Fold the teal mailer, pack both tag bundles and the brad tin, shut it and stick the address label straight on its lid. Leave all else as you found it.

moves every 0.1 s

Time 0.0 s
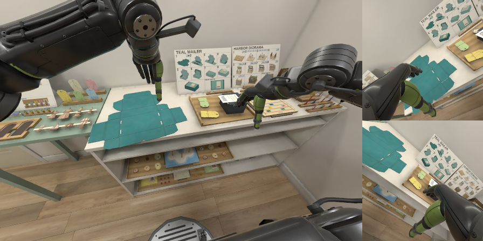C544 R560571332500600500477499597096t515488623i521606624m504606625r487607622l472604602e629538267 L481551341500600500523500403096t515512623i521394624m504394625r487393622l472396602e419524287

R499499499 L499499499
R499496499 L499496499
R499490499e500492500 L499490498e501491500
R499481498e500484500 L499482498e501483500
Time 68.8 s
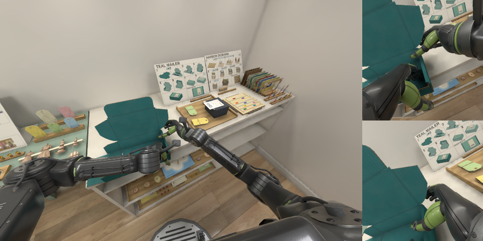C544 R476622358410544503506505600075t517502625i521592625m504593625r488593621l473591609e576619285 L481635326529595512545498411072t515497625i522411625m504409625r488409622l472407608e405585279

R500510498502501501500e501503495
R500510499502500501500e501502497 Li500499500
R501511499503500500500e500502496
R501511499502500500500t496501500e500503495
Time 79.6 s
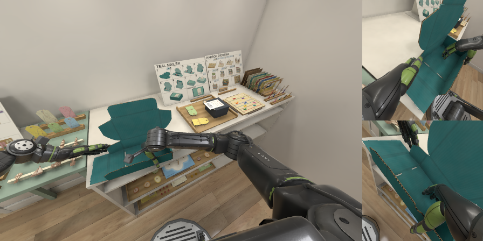C544 R467635324511599488435516574096t514494624i521599626m505611626r487599621l473596606e554594314 L408628310564568465479471406030t555396574i527356596m504346602r483358601l461379588e371568233

R500499504m499503499 L507500492
Rm499491501 L507501492
Rm499488501 L506501493
L506500493
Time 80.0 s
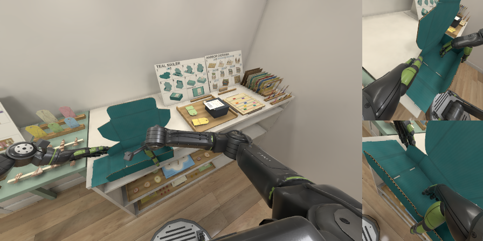C544 R466635325511599488435517574093t514494624i521599626m504606626r487600621l473596606e554594314 L410628307564568465479471406029t555396574i526357597m504346602r483358601l461379588e371567230

L504500495i501501501
Rm500496500
R501502499t501508502i499498501m500500499r500497500l499501500 L502499499r500501500
R501506499t501501501i499500500m500498500r500500501l499503499 Li501501501r500497496
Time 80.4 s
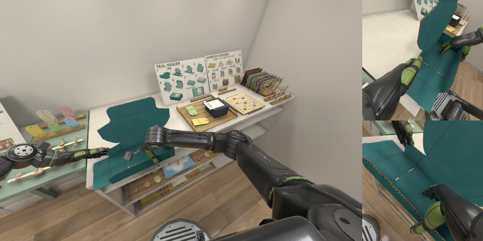C544 R466635325511599487435517574089t515495624i521599626m504600625r487599621l473596606e554594314 L411629306564568465479471406029t555396574i526357597m504346602r483359602l461379587e371567229

R501509499m500499500r500501500
R502512499
R502512499t500501500 Li502500501
hold
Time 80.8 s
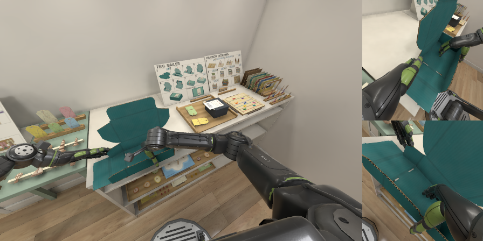C544 R465636326509599490435514575090t515493624i520598626m504598624r487600622l472599605e553595314 L411628307564568465479471406029t555396574i526357597m504346602r483358601l460379587e370567230

Ri501501499 Li502500501
Rt500502500 Ll500498497
hold
Rt499502500i501502500m501502502
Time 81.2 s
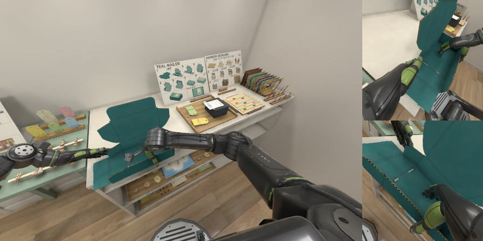C544 R465636326509599490435513575087t516495624i521597625m504597624r487600621l472599605e554595314 L411628307564568465479472406029t555396574i528357598m504346602r483358601l461379587e370567230

Rm501503502 Li500499499l499498498e501508498
Ri501503500 Le502514496
Rm501504502 Ll499498497e502514496
Li500500499e503515497
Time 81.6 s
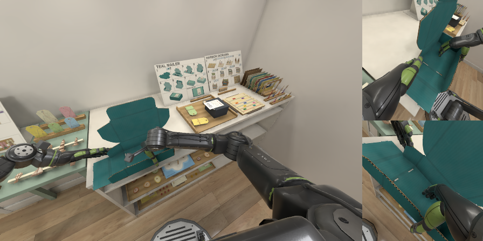C544 R465636326509599491435513575088t515495624i521600625m504597625r487600621l472599605e554595314 L411628307564568465479471406030t555396574i527356597m504346602r483358601l460377585e371571229

Rt499500500m501505502 Ll500500499e504517497
Ri500499500 Li500500499l500501501e504516497
Rm501506502 Le504516497
Le505517497
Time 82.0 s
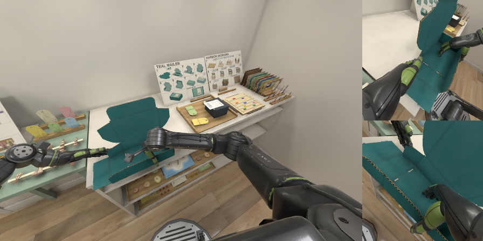C544 R465636326509599491435513575088t515495624i522599625m504597625r487600621l472599605e553595314 L411628307564568465479472406029t555396574i527358599m504346602r483358601l460377585e373578227

Rt500500501m501507502 L500500500i500498497e506518498
L500500500i500498496e508521498
Rm501508502 Li500498495e509523498
L501500500i500497494e510523499
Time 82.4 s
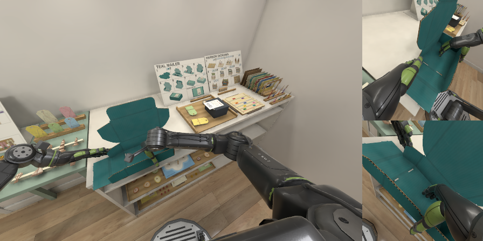C544 R465636326509599491435513575091t515492624i522599625m504598626r487600621l472599605e553595314 L410628307564568465479472406030t555396574i526356597m504346602r483358601l460378586e376587227

Rt500504501 Li501497493r500501500e512524501
Rm501507501 Li501499496r499497496e514525502
Rt500504500 L500500501i501500498e516526503
Rt500504500m501508500 Li500501503e518527505
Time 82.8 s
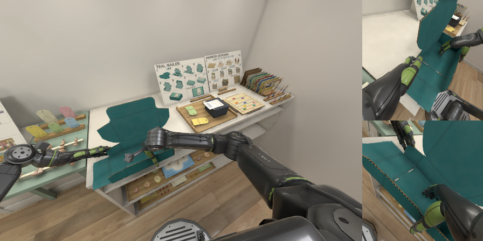C544 R465635326509599491435513575090t515494625i522599625m504598626r487600621l472599605e553595314 L410628307564568465479472406031t555396574i527354591m504346602r483359603l460378586e381597227

L500500500i500502505e515521505
L501500500r500497496e508510503
Rm501509501 Le502502501
Rt500499500m501510501 Li500501502
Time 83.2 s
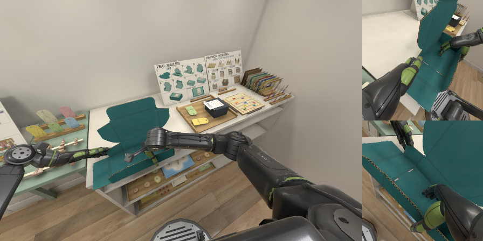C544 R465636326509599491435513575086t515497625i522599625m504597625r487600621l472599605e553595314 L410628307564568465479472406030t555396574i527355594m504346602r483358601l460378586e385603229

L501500501500500500500i500502503
hold
Rt500499500m501511501 L506499499i500502503
L515499496i500502503
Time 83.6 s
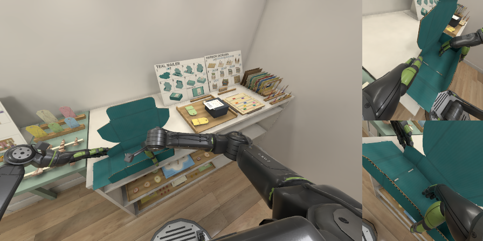C544 R465636326509599491435513575088t515495624i522599625m504597625r487600621l472599605e553595314 L411628307564568465479472406030t555396574i526356596m504346602r483358601l460378586e385603228

Rm501511500 L521499491
Rm501512500 L523499487
L524499488
Rm501512500 L526500493i502501502
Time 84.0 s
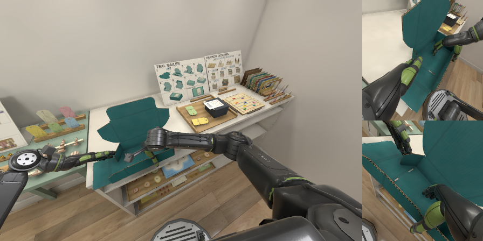C544 R465636326509599491435513575089t515495624i522599625m504598625r487600621l472599605e553595314 L420628302564569465479472406030t555396574i526357597m504346602r483358601l460378586e386604223

Rm501512500 L527500500
L527499506i502502502
Rm501512500 L525499512500501500500i501503503
L521499518
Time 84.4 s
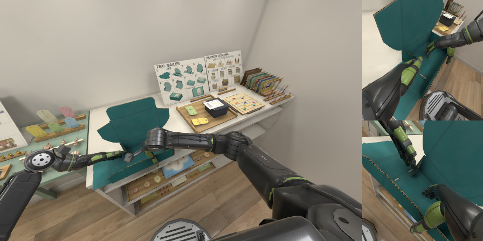C544 R465636326509599491435513575089t515495624i522599625m504598625r487600621l472599605e553595314 L431628304564568465479472406028t555396574i527359600m504346602r483358601l460378586e389607226

L516500521i500498498m501500499
Rm501513500 L512500522i500497496
L505493512m501499499
L499481495m501500500
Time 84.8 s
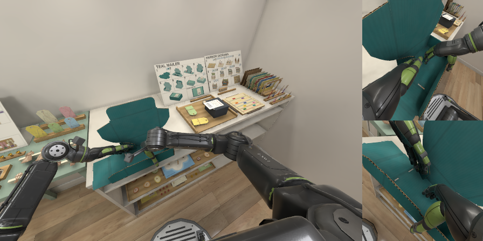C544 R465636326509599491435513575089t515495624i522599625m504598625r487600621l472599605e553595314 L436627311564568464478472407029t555396574i527357597m504347602r483358601l460378586e391609234

L494467483m501499500
L493457479m501499499
L494462472500503500500m500499499
L493474461499506500500
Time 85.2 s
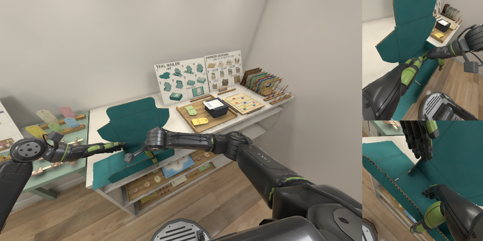C544 R465636326509599491435513575089t515495624i522599625m504598625r487600621l472599605e553595314 L434611302563569464477472407029t555396574i527357597m505348604r483358601l460378586e385603229

L493489453499508500500m499500500e491490464
Rm501514500 L493498449500510500500m499500500e495492458
L493504447499511499500e499493455
L493507447499510499500m500500499e504496454
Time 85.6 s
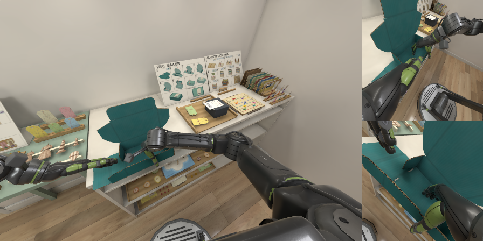C544 R465636326509599491435513575089t515495624i522599625m504599625r487600621l472599605e553595314 L431609280558569456466472410028t555396574i527357597m504349606r483358601l460378586e383599211

L497518458e513505458
L503536472499500500500m500501500
L505543487499496500500m500495494
L505538495499495500500
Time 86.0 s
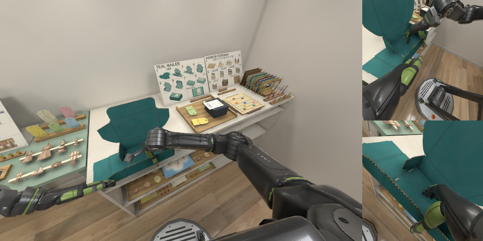C544 R465636326509599491435513575089t515495624i522599625m504599625r487600621l472599605e553595314 L431622267558568455464472411027t555396574i527357597m504352609r483358601l460378586e390603195

L503524505499493500500
L500511516500490501500
L497502524500490501500m500501500
L497500529500493500500
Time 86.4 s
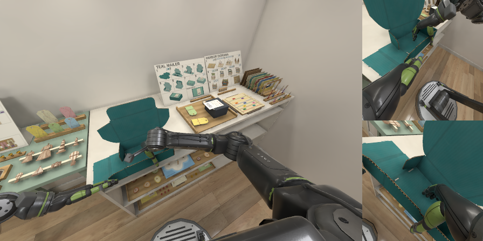C544 R465636326509599491435513575089t515495624i522599625m504599625r487600621l472599605e553595314 L432628272562569463476472407028t555396574i527357597m504350606r483358601l460378586e393606195

L499499531m500497496
L501499532500499500500
L506499531m500494492r500496495
L512500529i499500500r500497496e502510529
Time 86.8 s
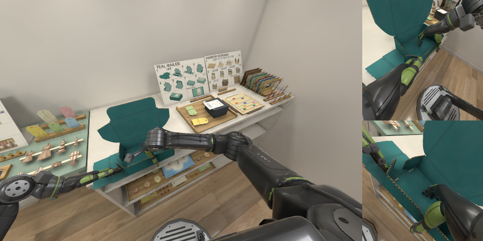C544 R465636326509599491435513575089t515495624i522599625m504599625r487600621l472599605e553595314 L432628285564568464478471407026t555396574i527359599m504350607r483358601l460378586e391608207

L519500523i500497497e506512524
L525499517r500501500
L528499509m500501500
L528500503m500497496r499496495
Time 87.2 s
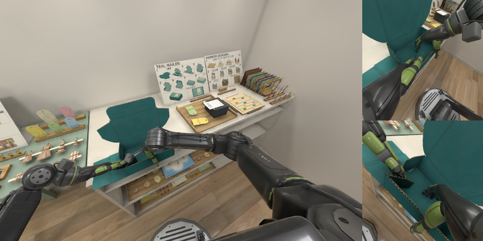C544 R465635326509599491435513575089t515495624i522599625m504599625r487600621l472599605e553595314 L440628291564568464478471407028t555396574i526356596m504350606r483360603l460378586e393612216

L520500500
Li502500501
hold
Lr500497496
